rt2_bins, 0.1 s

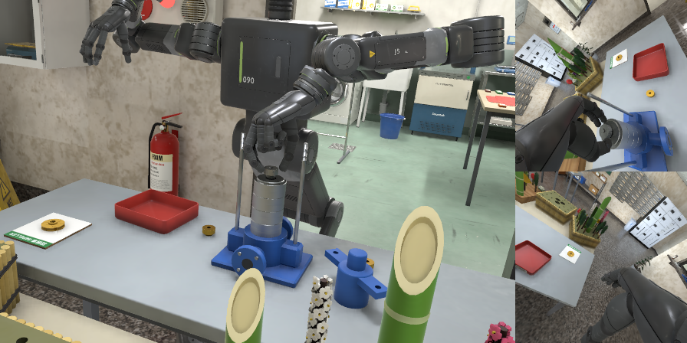R 291 -339 323, 0 0 -100, 100 0 0, 96, tips 15 -12 123, 21 106 124, 4 106 125, -13 107 122, -28 104 102. L 461 246 204, 11 11 -99, -65 76 1, 28, tips 15 -25 124, 24 -68 125, 6 -69 126, -10 -40 66, -22 -39 60. Base. Camera 1181 615 455, -83 -46 -31, -50 86 7

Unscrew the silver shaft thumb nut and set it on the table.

0 128 128 128 128 128 128 0 128 128 128 128 128 128 128 128 128 128 128 128 128 128 128 128 128 128 127 128 101 180 128 128 128 128 128 128 128 128 128 128 128 128 128 128 128 128 128 128
